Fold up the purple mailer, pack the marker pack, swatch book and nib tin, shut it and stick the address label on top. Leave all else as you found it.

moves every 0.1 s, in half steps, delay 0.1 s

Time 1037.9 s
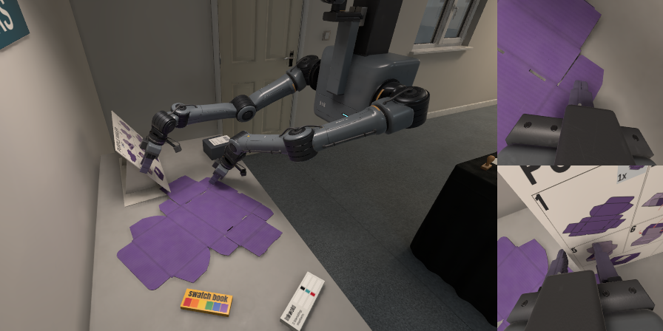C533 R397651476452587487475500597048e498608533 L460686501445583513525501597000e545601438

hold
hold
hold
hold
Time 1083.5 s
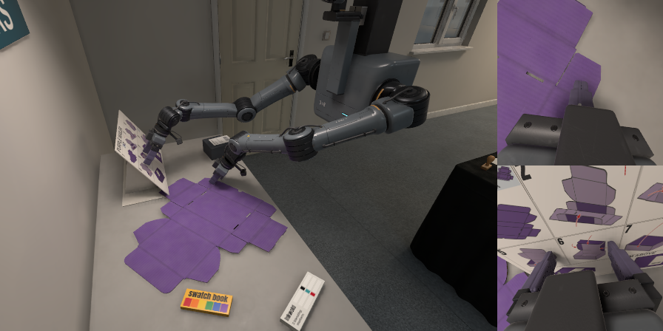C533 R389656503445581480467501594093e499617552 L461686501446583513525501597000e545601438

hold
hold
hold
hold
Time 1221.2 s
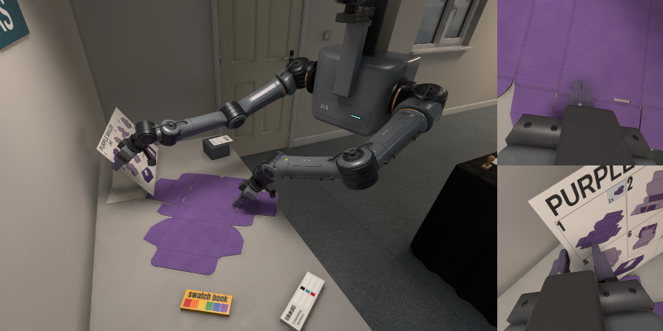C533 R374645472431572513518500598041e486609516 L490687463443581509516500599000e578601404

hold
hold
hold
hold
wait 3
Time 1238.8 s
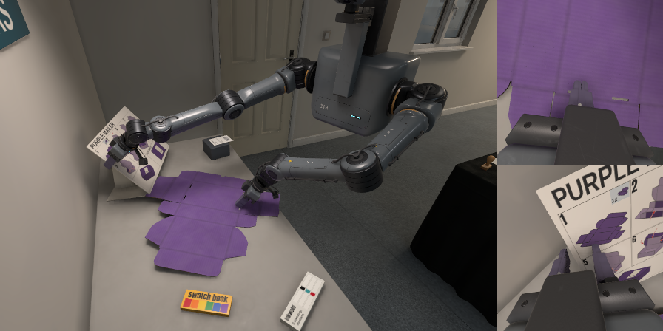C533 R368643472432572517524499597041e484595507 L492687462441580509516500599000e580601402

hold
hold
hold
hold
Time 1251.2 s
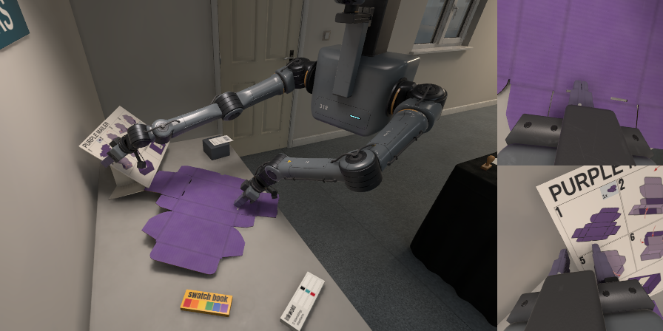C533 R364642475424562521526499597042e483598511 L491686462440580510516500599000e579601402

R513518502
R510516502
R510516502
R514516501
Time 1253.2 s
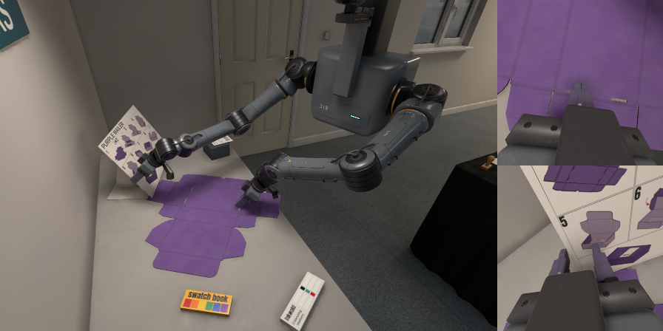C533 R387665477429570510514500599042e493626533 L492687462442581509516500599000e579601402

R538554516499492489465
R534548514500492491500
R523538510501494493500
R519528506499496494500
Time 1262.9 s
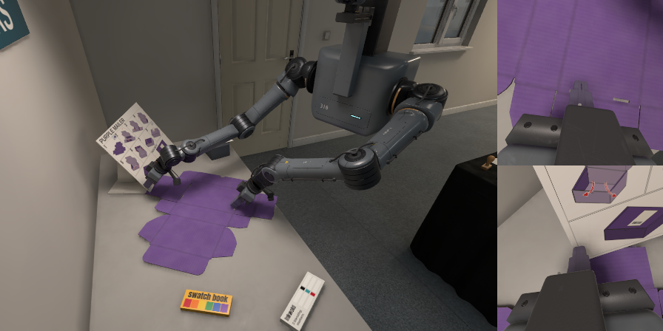C533 R393678482438577512519499598000e496630533 L487686461441580513522500598000e579600403

hold
hold
hold
hold
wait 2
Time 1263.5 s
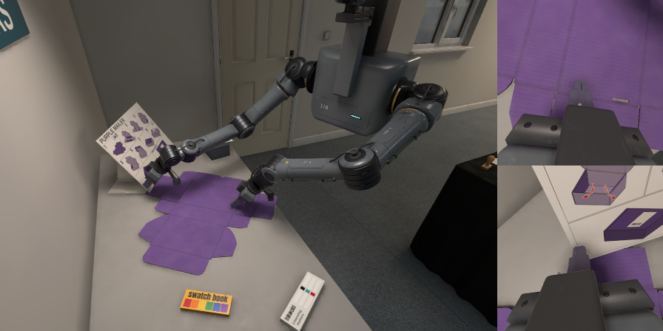C533 R392677482438577512519499598000e496630533 L487686461441579513522500598000e579600403

hold
hold
hold
hold
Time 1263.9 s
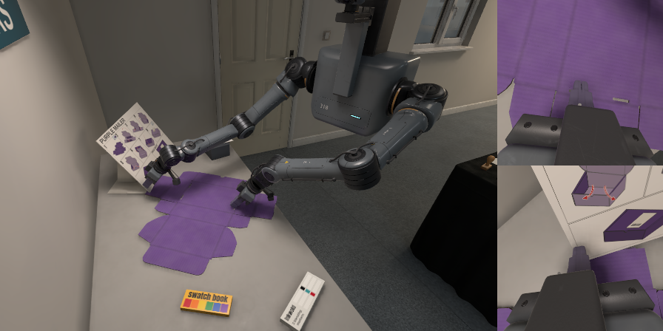C533 R392677482438577512519499598000e496629533 L487686461441580513522500598000e579600403

hold
hold
hold
hold
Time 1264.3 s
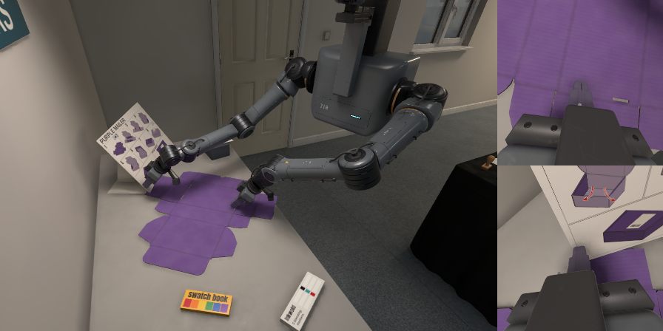C533 R392677482437577512519499598000e496629533 L487686461441580513522500598000e579600403

hold
hold
hold
hold
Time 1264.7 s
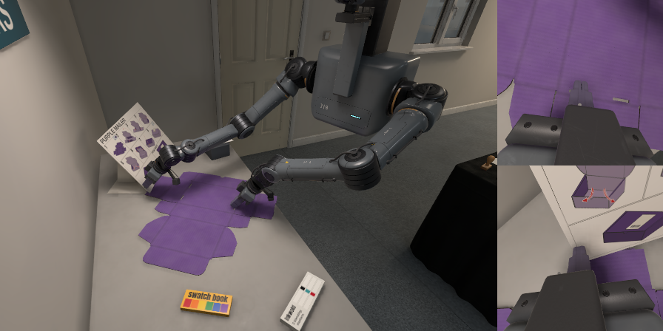C533 R392677482438577512519499598000e496629533 L487686461441579514522500598000e579600403

hold
hold
hold
hold
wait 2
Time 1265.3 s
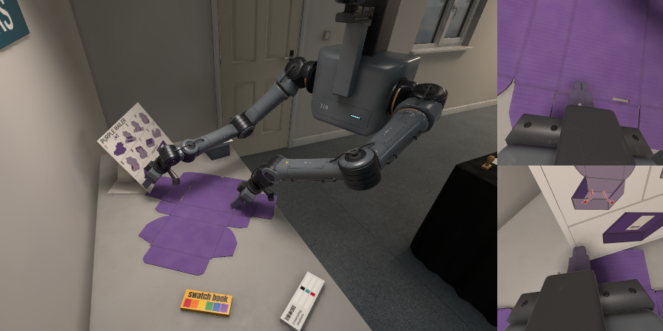C533 R392677482437577512519499598000e496629533 L487686461441579514522500598000e579600403

hold
hold
hold
hold
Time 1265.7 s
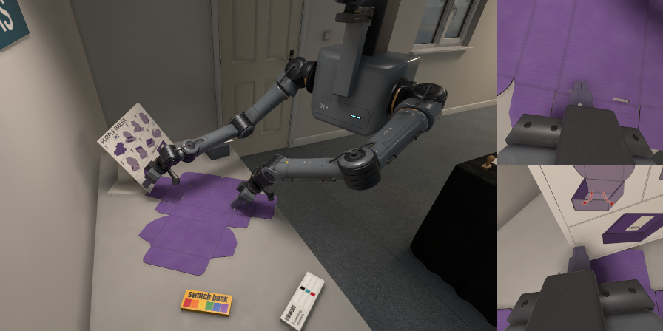C533 R392677482437577512519499598000e496629533 L487686461441580513522500598000e579600403

hold
hold
R491502509
R491500509
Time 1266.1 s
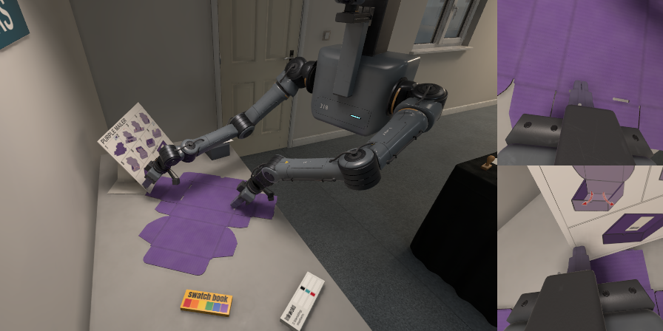C533 R392677482437577513519499598000e496629533 L487686461441580513522500598000e579600403

R489500510
R489500508
R487502509
R487500509
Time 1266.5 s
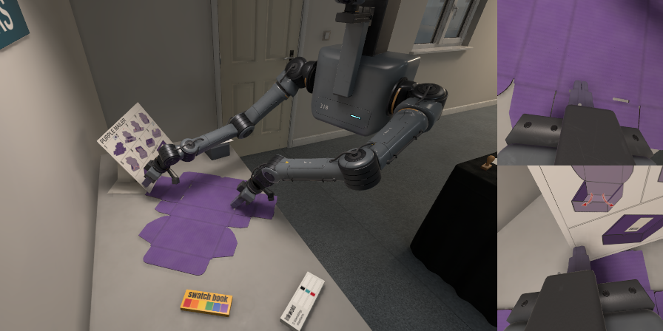C533 R391676482437577513519499598000e496629533 L487686461441580513522500598000e579600403

R487500509
R485500510
R484500508
R484498508
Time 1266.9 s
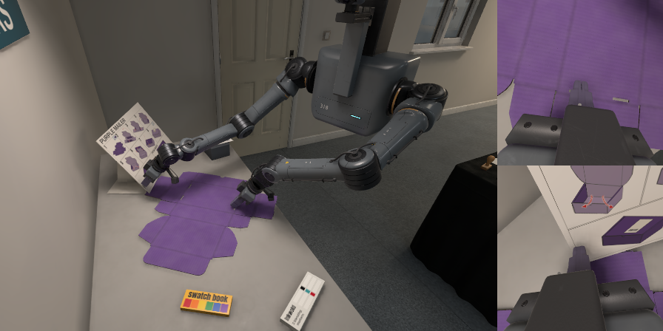C533 R391676482438577513519499598000e496629532 L487686461441579514522500598000e579600403

R484498508
R485500510
R485500510
R485500510
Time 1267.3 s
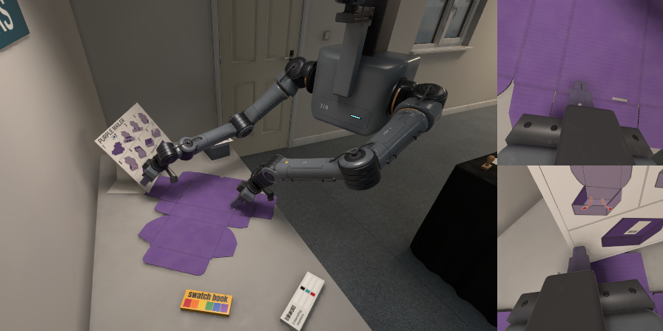C533 R390675482438577512519499598000e495628532 L487686461441580513522500598000e579600403

hold
R488502511
R488502511
R488500511
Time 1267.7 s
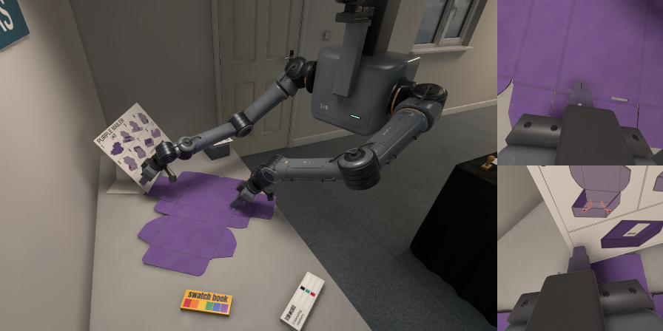C533 R388674482437577512519499598000e495627532 L487686461440579514522500598000e579600403

R489502510
R489500508
R490498507
R490498507
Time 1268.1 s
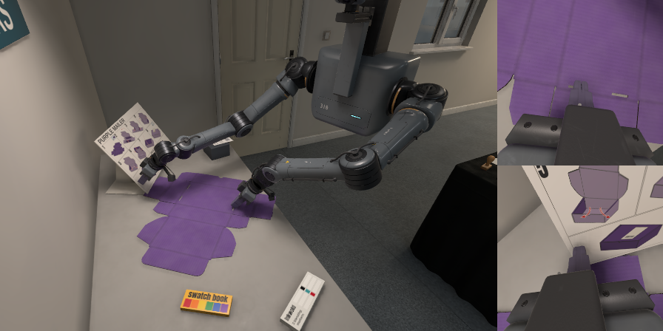C533 R387673483438577512519499598000e494626531 L488686461442580513522500598000e579600402

R492500506
R494500506
R494500506
R494500506
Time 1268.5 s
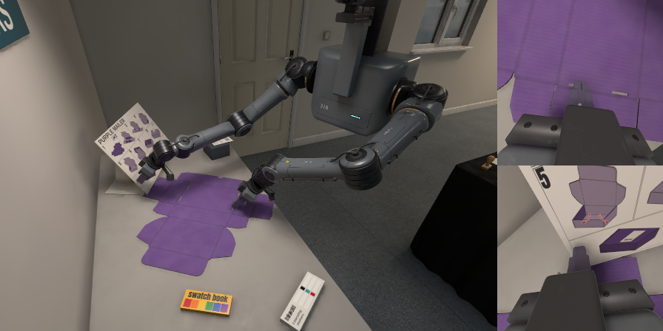C533 R386672483437577513519499598000e493626531 L489686461442580513522500598000e579599402

R494500506
R494500506
R494500506
hold
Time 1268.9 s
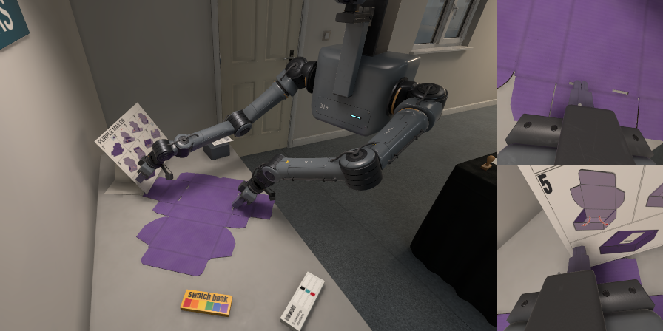C533 R385671483437577513519499598000e493625530 L489686461442581513522500598000e579599402

R496500505
R494500506
hold
hold
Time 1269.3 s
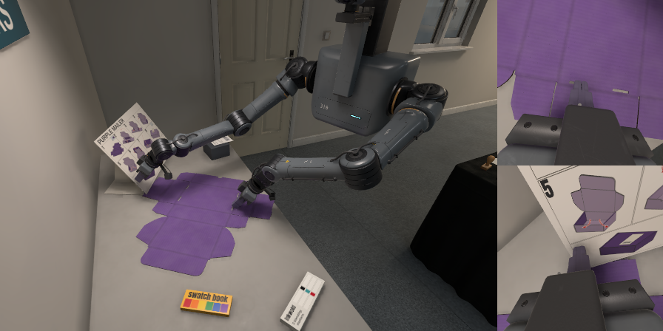C533 R384671483437577513519499598000e492624530 L489686461443581513522500598000e579599402

hold
hold
hold
hold
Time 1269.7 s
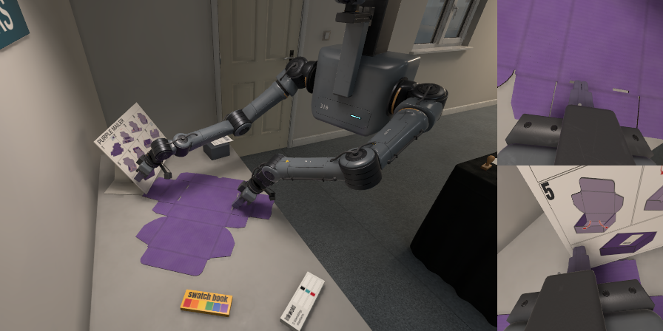C533 R384670483437576513519500598000e492624530 L489686461443581513522500598000e579599402

hold
hold
hold
R504508503499500498500
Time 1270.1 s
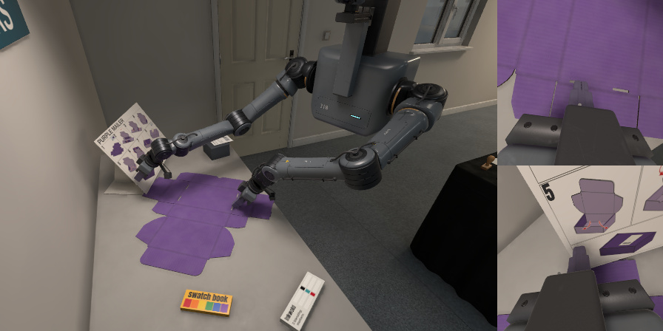C533 R384670484436576513520500598000e492624530 L489686461443581513522500598000e579599402

hold
hold
R503508501
hold
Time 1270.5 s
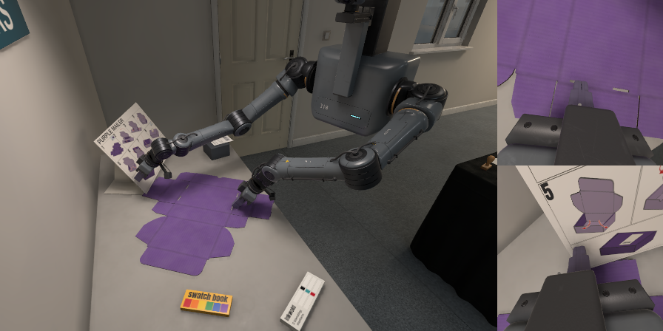C533 R384670484437576513520500598000e492624530 L489686461443581513522500598000e579599402

hold
hold
hold
hold
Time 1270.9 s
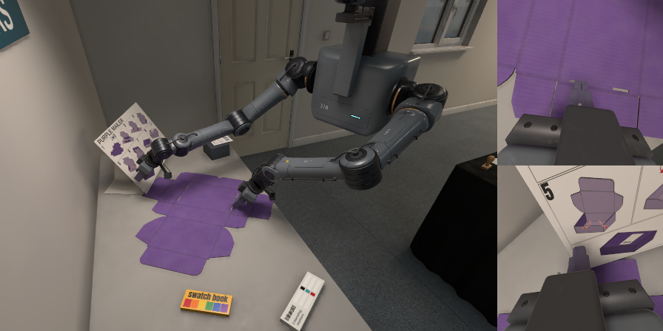C533 R384670484437576513520500598000e492624530 L489686461443581513522500598000e579599402

hold
hold
hold
hold
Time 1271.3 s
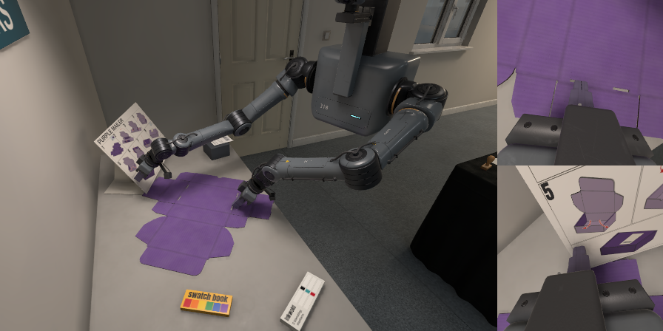C533 R384670484437576513520500598000e492624530 L489686461443581513522500598000e579599402

hold
hold
hold
hold
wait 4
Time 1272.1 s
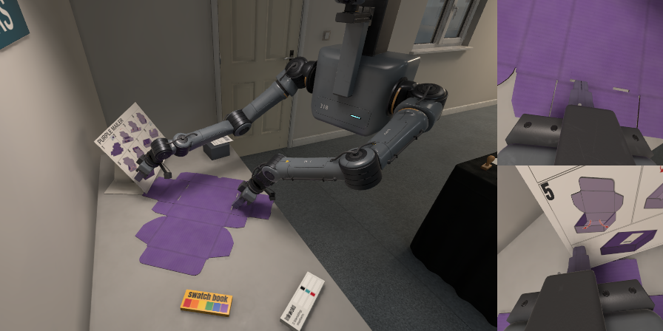C533 R384670484437576513520500598000e492624530 L489686461443581513522500598000e579599402

hold
hold
hold
hold
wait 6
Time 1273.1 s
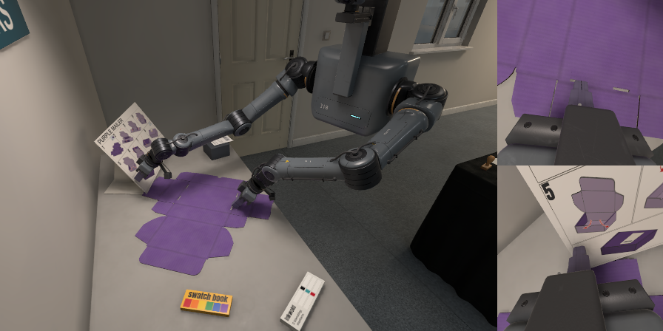C533 R384670484437576513520500598000e492624530 L489686461443581513522500598000e579599402

hold
hold
hold
hold
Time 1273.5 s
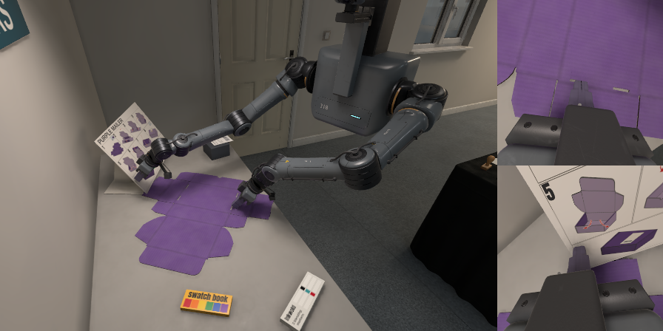C533 R384670484437576513520500598000e492624530 L489686461443581513522500598000e579599402

hold
hold
hold
hold
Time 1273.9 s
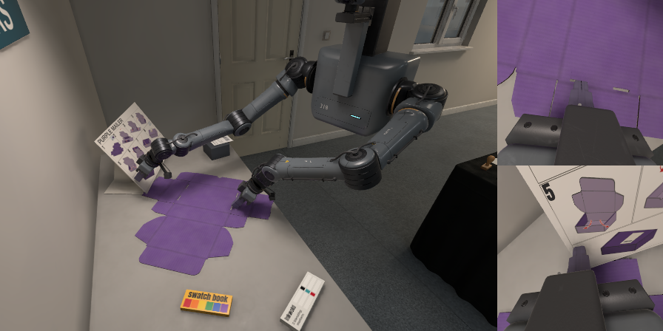C533 R384670484437576513520500598000e492624530 L489686461443581513522500598000e579599402

hold
hold
hold
hold
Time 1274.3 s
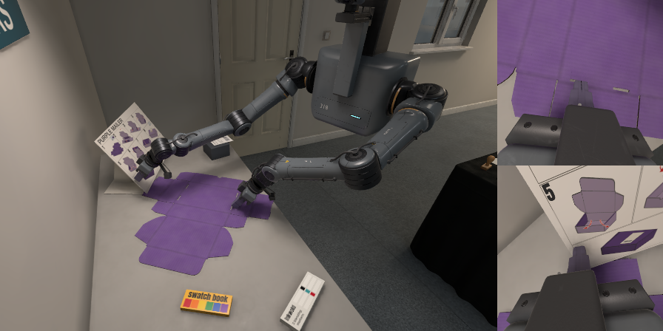C533 R384670484437576513520500598000e492624530 L489686461442581513522500598000e579599402

hold
hold
hold
hold
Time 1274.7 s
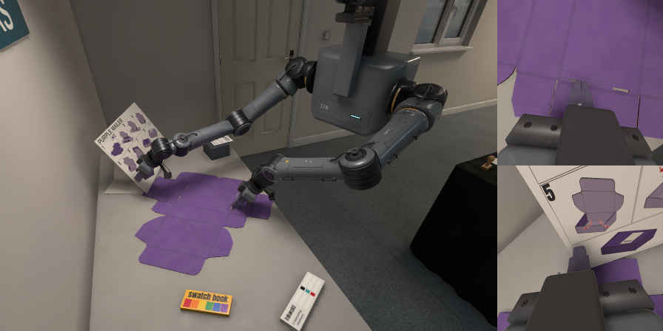C533 R384670484437576513520500598000e492624530 L489686461442581513522500598000e579599402

hold
hold
hold
hold
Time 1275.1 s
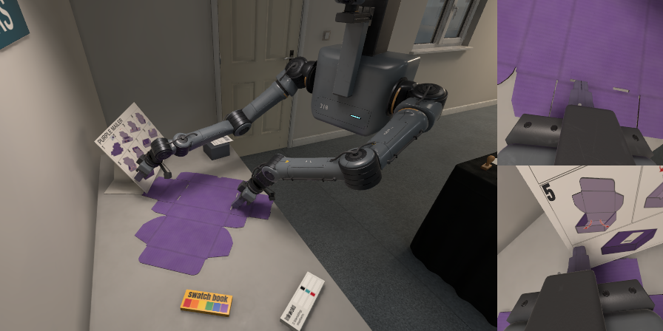C533 R384670484437576513520500598000e492624530 L489686461442581513522500598000e579599402

hold
hold
hold
hold
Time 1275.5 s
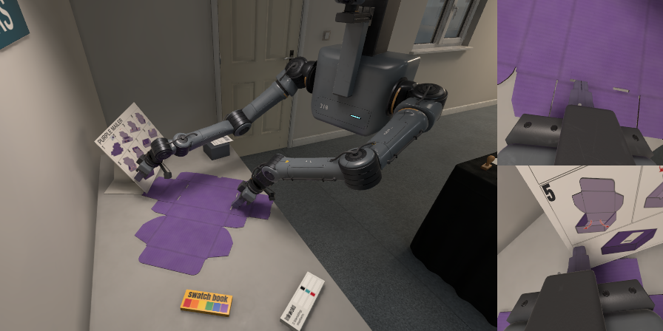C533 R384670484437576513520500598000e492624530 L489686461442581513522500598000e579599402

hold
hold
hold
hold
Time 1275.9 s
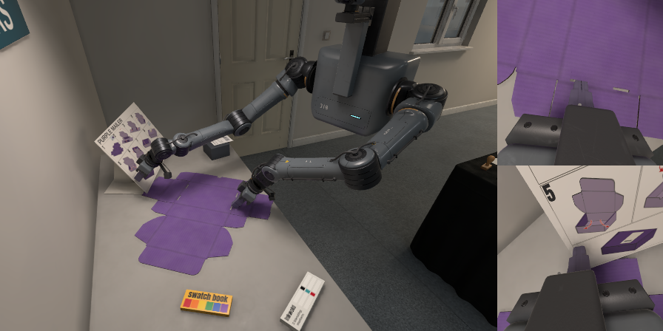C533 R384670484437576513520500598000e492624530 L489686461442581513522500598000e579599402

hold
hold
hold
hold
hold
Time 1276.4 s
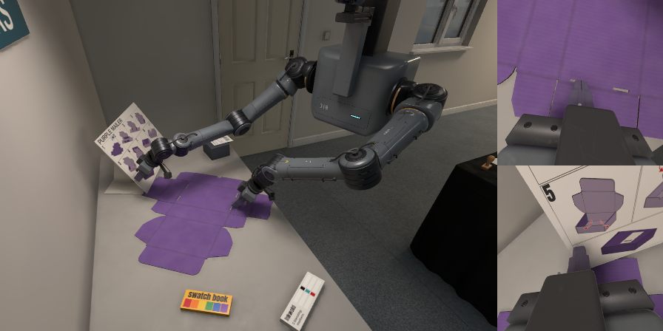C533 R384670484437576513520500598000e492624530 L489686461442581513522500598000e579599402

hold
hold
hold
hold
hold
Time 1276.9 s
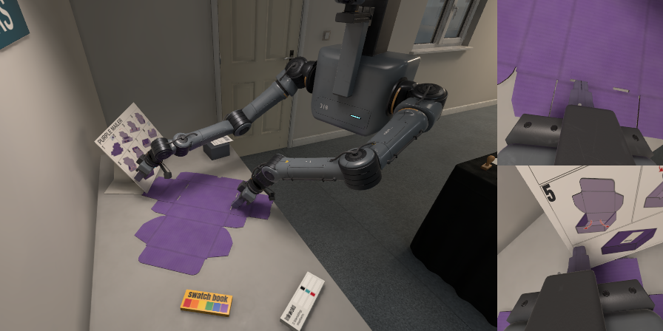C533 R384670484437576513520500598000e492624530 L488686461442581513522500598000e579599402

hold
hold
hold
hold
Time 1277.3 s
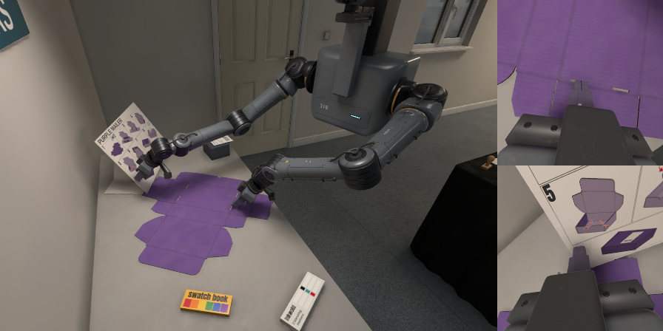C533 R384670484437576513520500598000e492624530 L488686461442581513522500598000e579599402

hold
hold
hold
hold
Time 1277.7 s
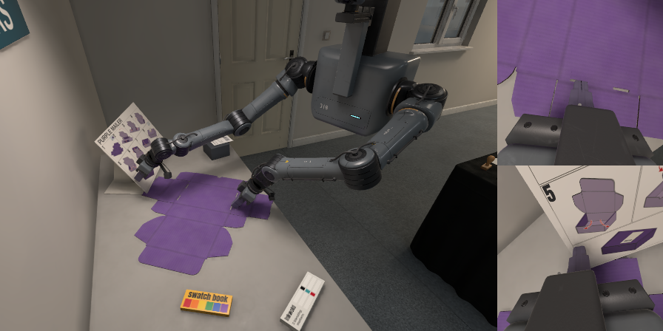C533 R384670484437576513520500598000e492624530 L488686461442581513522500598000e579599402

hold
hold
hold
hold
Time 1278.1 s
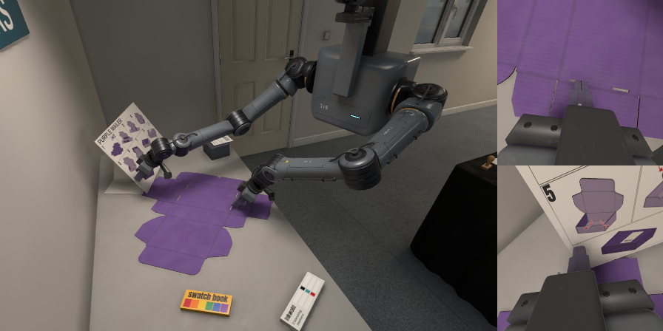C533 R384670484437576513520500598000e492624530 L488686461442581513522500598000e579599402

hold
hold
hold
hold
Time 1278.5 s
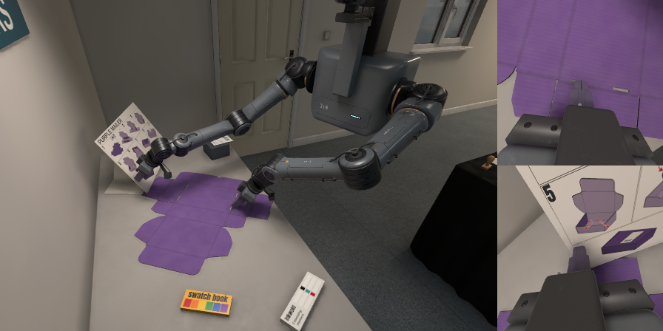C533 R384670484437576513520500598000e492624530 L488686461442580513522500598000e579599402

hold
hold
hold
hold
